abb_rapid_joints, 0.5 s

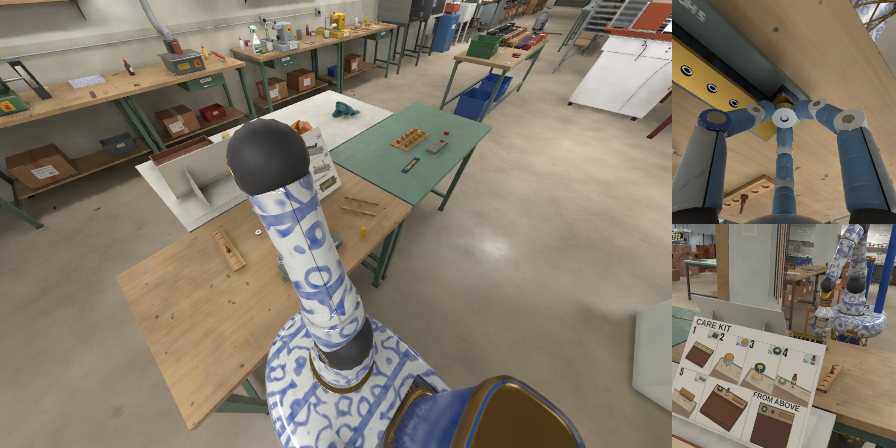R joints 6 21 -15 135 13 25 -134, 360 -104 71, 0 0 -100, -23 97 0, 21, tips 0 -20 146, 17 10 146, -14 9 147. Torso joints 589. Base. Camera -8 94 760, 44 -48 -76, -74 -68 0
MoveAbsJ [5.8,21.1,-14.7,135.4,12.8,24.7,-134.5], vmax, fine, tool0;
g_MoveTo 21.3;
Set_thumb [0.0,-19.6,146.2];
Set_index [17.4,9.8,146.5];
Set_middle [-13.7,8.9,146.7];
Set_torso [589.5];
Set_base [0.0,0.0,0.0];

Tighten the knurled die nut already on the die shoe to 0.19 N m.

MoveAbsJ [-8.3,23.2,-30.4,135.5,26.6,26.5,-86.4], vmax, fine, tool0;
g_MoveTo 2.9;
Set_thumb [0.0,-4.6,138.2];
Set_index [-2.6,-1.2,134.5];
Set_middle [5.2,-3.1,133.7];
Set_base [-0.2,0.0,0.0];
